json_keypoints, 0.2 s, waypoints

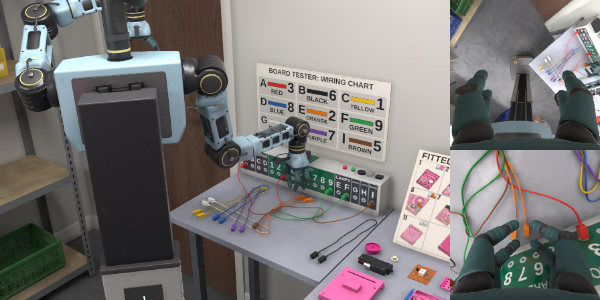R 284 -539 65, 0 0 -100, 96 28 0, 17, tips 19 -17 131, 19 17 131, -19 17 131, -19 -16 131. L 410 -31 530, 0 0 -100, 0 -100 0, 112, tips 19 66 131, 19 -66 131, -19 -66 131, -19 66 131. Base. Camera -1314 -152 936, 91 -8 -40, -11 -99 -5
{"right": {"points": [284.4, -538.4, 185.3, 266.1, -543.9, 65.4, 301.7, -533.6, 65.3], "thumb": [18.8, -16.6, 131.2], "index": [18.6, 16.7, 131.1], "middle": [-18.6, 16.6, 131.3], "ring": [-18.6, -16.4, 131.3]}, "left": {"points": [410.6, -31.6, 650.3, 410.4, -97.2, 530.2, 410.4, 34.5, 530.4], "thumb": [18.6, 66.1, 131.0], "index": [18.6, -66.1, 131.0], "middle": [-18.6, -66.1, 131.0], "ring": [-18.6, 66.1, 131.0]}, "base": [0.0, 0.0, 0.000]}

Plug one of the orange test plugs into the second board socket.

{"right": {"points": [287.2, -537.9, 150.4, 269.0, -544.3, 30.5, 304.1, -532.1, 30.3], "thumb": [18.9, -16.5, 131.3], "index": [18.6, 16.7, 131.2], "middle": [-18.6, 17.4, 131.5], "ring": [-18.6, -16.3, 131.3]}, "left": {"points": [411.7, -31.9, 649.9, 411.4, -97.6, 529.7, 411.4, 34.1, 530.0]}}
